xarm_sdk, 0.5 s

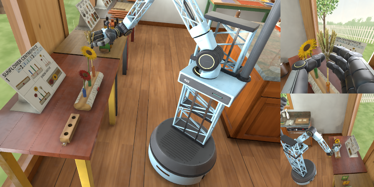R 440 -644 319, 98 -12 -15, -13 -99 -6, 10, tips 0 -18 175, 30 15 178, 0 15 178, -30 8 177. Base. Camera 1142 337 881, -61 -48 -63, -66 75 7
arm.set_servo_cartesian([440.0, -643.9, 319.3, -159.9, -80.7, -27.0])
arm.set_gripper_position(54)
arm.move_thumb(0.0, -17.9, 174.5)
arm.move_index(30.3, 15.4, 177.7)
arm.move_middle(0.0, 15.0, 178.1)
arm.move_ring(-30.3, 8.1, 177.0)
base.move(0.0, 0.0, 0.0)

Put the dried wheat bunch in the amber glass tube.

arm.set_servo_cartesian([436.4, -645.0, 288.5, -159.1, -80.5, -27.9])
arm.set_gripper_position(2)
arm.move_thumb(0.0, 7.2, 162.5)
arm.move_index(30.3, -5.4, 168.0)
arm.move_middle(0.0, -6.0, 168.1)
arm.move_ring(-30.3, 1.7, 174.3)
base.move(0.1, 0.0, 0.0)
